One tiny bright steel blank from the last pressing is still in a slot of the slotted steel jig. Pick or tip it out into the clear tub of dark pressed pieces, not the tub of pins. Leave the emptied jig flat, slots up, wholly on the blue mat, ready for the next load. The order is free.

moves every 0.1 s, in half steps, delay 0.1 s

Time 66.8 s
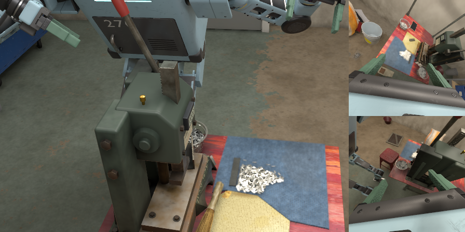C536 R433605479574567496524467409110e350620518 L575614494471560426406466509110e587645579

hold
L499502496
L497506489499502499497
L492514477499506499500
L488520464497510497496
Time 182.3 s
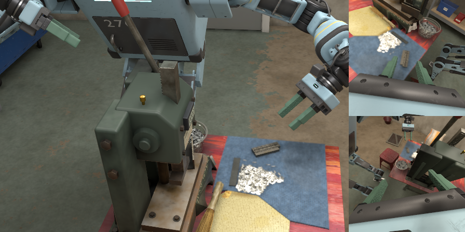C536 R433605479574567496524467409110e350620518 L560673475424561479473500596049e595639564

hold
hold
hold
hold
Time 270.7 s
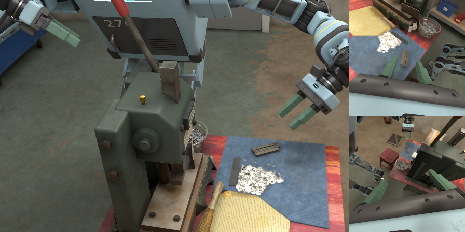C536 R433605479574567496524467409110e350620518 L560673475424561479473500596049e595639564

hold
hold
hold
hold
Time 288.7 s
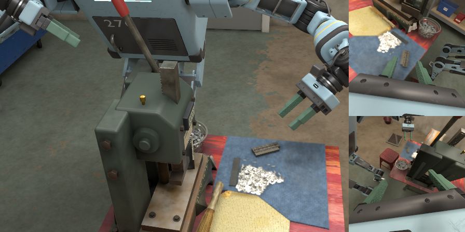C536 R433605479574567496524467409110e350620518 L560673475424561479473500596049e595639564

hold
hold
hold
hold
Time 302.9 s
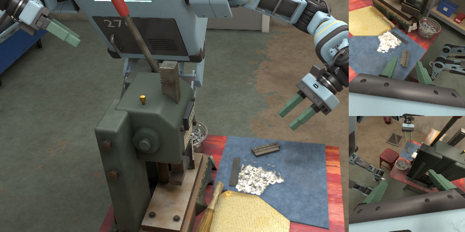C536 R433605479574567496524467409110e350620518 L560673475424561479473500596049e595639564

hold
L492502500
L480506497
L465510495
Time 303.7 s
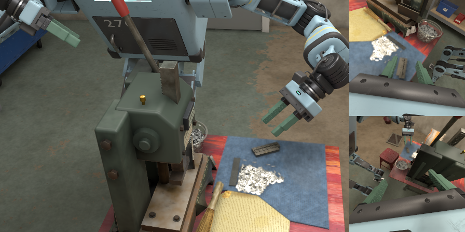C536 R433605479574567496524467409110e350620518 L544678473423561480474500597049e595642561

L421520490499502501500
L422522491499502501500
L422522491
L429518493500502503500
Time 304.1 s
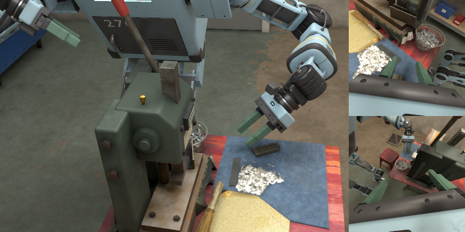C536 R433605479574567496524467409110e350620518 L527683470422560480475500597049e594644554

L441516493
L459512495499500501500
L475506497
L487502498
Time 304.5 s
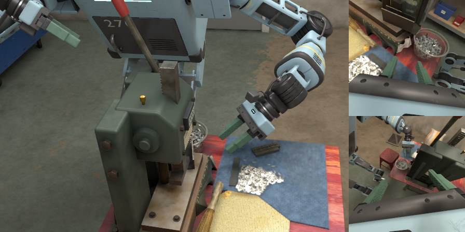C536 R433605479574567496524467409110e350620518 L518685469422559481476500597049e593646550

hold
hold
hold
hold
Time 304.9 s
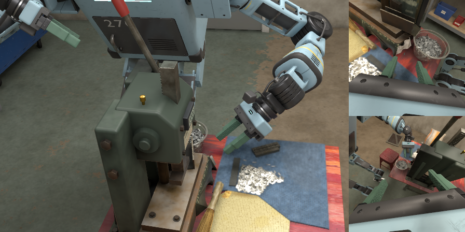C536 R433605479574567496524467409110e350620518 L517685469422559481476500597049e593647549

hold
hold
hold
hold
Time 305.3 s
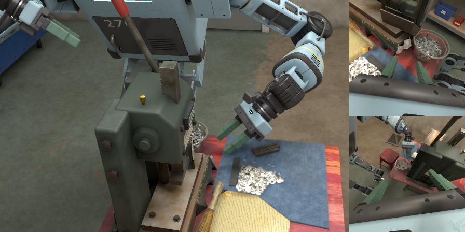C536 R433605479574567496524467409110e350620518 L517685469422559480476500597049e593647549

hold
hold
hold
hold
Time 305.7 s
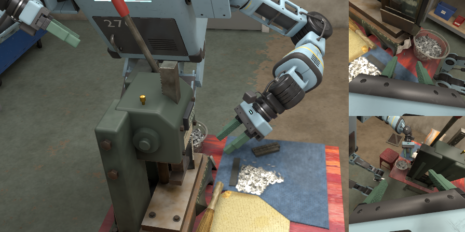C536 R433605479574567496524467409110e350620518 L517685469422559481476500597049e593647549

hold
hold
hold
hold
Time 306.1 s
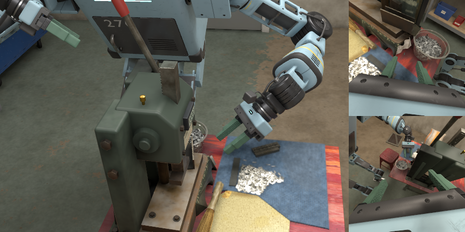C536 R433605479574567496524467409110e350620518 L517685469422559481476500597049e593647549

hold
hold
hold
hold
hold
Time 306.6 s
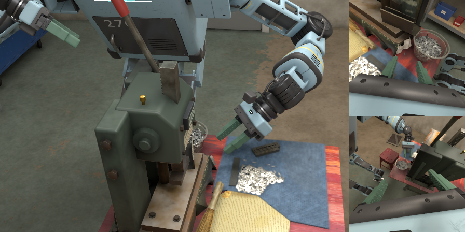C536 R433605479574567496524467409110e350620518 L517685469422559481476500597049e593647549

hold
hold
hold
hold
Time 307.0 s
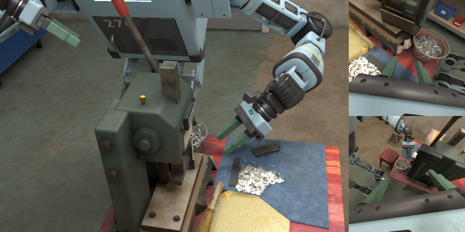C536 R433605479574567496524467409110e350620518 L517685469422559481476500597049e593647549

hold
hold
hold
hold
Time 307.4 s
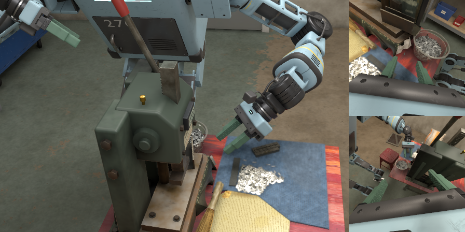C536 R433605479574567496524467409110e350620518 L517685469422559481476500597049e593647549

hold
hold
hold
hold
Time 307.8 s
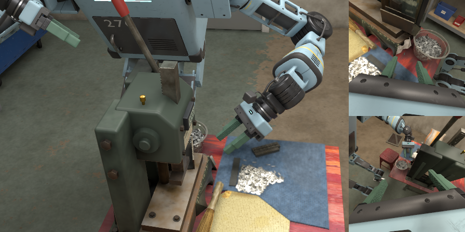C536 R433605479574567496524467409110e350620518 L517685469422559481476500597049e593647549

hold
hold
hold
hold
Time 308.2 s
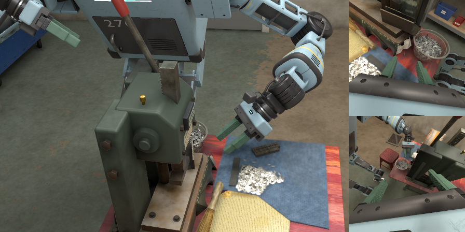C536 R433605479574567496524467409110e350620518 L517685469422559481476500597049e593647549

hold
hold
hold
hold
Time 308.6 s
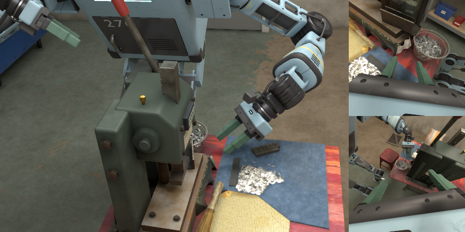C536 R433605479574567496524467409110e350620518 L517685469422559481476500597049e593647549

hold
hold
hold
hold
